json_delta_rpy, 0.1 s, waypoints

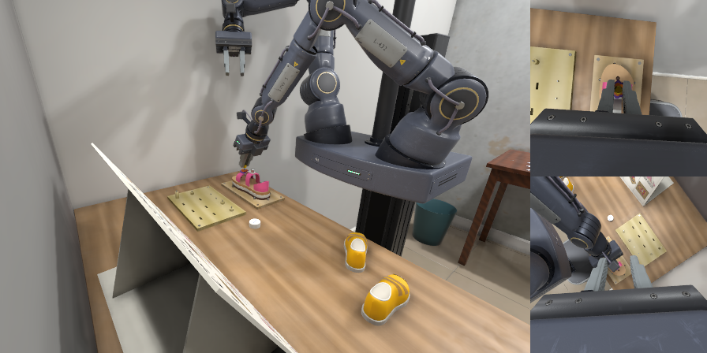R 333 -310 1184, 24 44 -87, 88 -48 0, 35. L 308 -298 881, 1 -50 -87, -100 -3 0, 12. Base. Camera 767 447 1173, -55 -75 -37, -81 59 2

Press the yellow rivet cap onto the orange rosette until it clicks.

{"right": {"position": {"x": 0.0, "y": -0.4, "z": -0.1}, "rotation": {"roll": -0.1, "pitch": -0.1, "yaw": 0.1}}, "left": {"position": {"x": 0.2, "y": -0.3, "z": 0.1}, "grip": 0.00}, "base": {"forward": 0.3, "left": 0.3, "turn_left": 0.0}}
